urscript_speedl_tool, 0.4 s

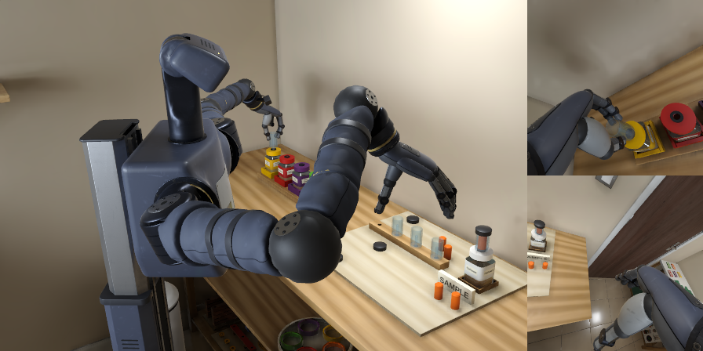R 244 468 933, 0 100 0, 100 0 -9, 96, tips 15 -12 123, 21 106 124, 4 106 125, -13 107 122, -28 104 102. L -2 685 2010, 0 100 0, -78 0 -63, 23, tips 14 -27 124, 23 -64 125, 7 -65 125, -10 -43 56, -22 -42 51. Base. Camera 857, -2 39 92, 100 5 0

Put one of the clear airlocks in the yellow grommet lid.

speedl(in_tool([0.000, 0.000, 0.000, 0.00, 0.00, 0.00]), a=5) # right
rq_move(0) # right
set_thumb([0.000, 0.000, 0.000]) # right
set_index([0.000, 0.000, 0.000]) # right
set_middle([0.000, 0.000, 0.000]) # right
set_ring([0.000, 0.000, 0.000]) # right
set_little([0.000, 0.000, 0.000]) # right
speedl(in_tool([0.000, -0.001, 0.025, 0.00, 0.00, 0.00]), a=5) # left
rq_move(234) # left
set_thumb([0.002, -0.001, -0.002]) # left
set_index([0.000, 0.000, 0.000]) # left
set_middle([0.000, 0.000, 0.000]) # left
set_ring([0.000, 0.000, 0.000]) # left
set_little([0.000, 0.000, 0.000]) # left
set_base([0.000, 0.000, 0.000])
